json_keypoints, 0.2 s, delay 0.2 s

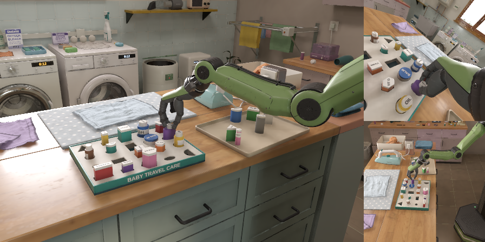R 716 -144 72, 7 6 -100, 100 -6 6, 14, tips 14 33 124, 24 62 126, 7 62 125, -10 43 56. Base. Camera 182 594 467, 51 -77 -39, -83 -56 2
{"arm": {"points": [707.7, -151.2, 191.1, 699.1, -143.0, 70.6, 732.5, -145.1, 72.7], "thumb": [14.0, 33.5, 124.4], "index": [24.0, 62.1, 125.7], "middle": [6.6, 61.9, 125.1], "ring": [-9.9, 43.3, 56.0]}, "base": [0.0, 0.0, 0.000]}

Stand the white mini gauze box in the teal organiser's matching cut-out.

{"arm": {"points": [699.2, -186.8, 209.5, 683.2, -175.3, 89.3, 725.1, -182.2, 90.5], "thumb": [14.9, 27.6, 124.4], "index": [23.5, 67.2, 125.7], "middle": [6.6, 65.0, 125.1], "ring": [-9.9, 42.3, 58.0]}}
